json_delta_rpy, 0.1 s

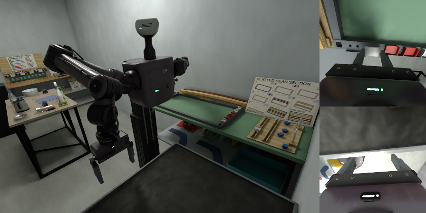R 386 -475 1042, 0 0 -100, 0 -100 0, 110. L -352 578 872, 0 1 -100, 0 -100 -1, 46. Base. Camera 809 -625 1441, -69 60 -40, 69 72 -9

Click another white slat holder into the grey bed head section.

{"left": {"position": {"x": 0.6, "y": 0.4, "z": -5.6}, "grip": 0.33}}
